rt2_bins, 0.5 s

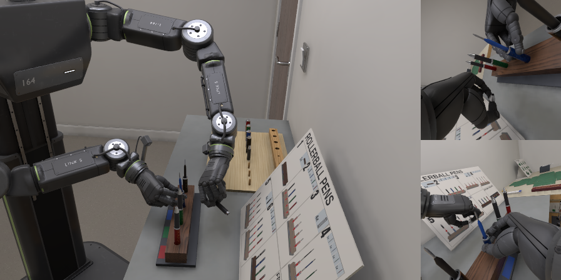R 505 69 72, 58 62 -53, 73 -69 0, 7, tips 13 28 105, 21 46 106, 6 49 105, -8 36 47, -18 35 43. L 607 89 78, 46 -12 -88, 5 99 -11, 2, tips 15 -28 90, 16 -48 92, 6 -38 52, -9 -36 47, -18 -35 43. Base. Camera 977 -480 616, -51 73 -46, 81 58 2

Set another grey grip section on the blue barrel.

0 128 128 128 128 128 128 255 129 128 128 128 128 128 128 128 128 128 128 128 128 128 128 109 123 157 119 187 149 254 129 126 127 129 130 127 128 128 128 128 128 128 128 128 128 128 128 128
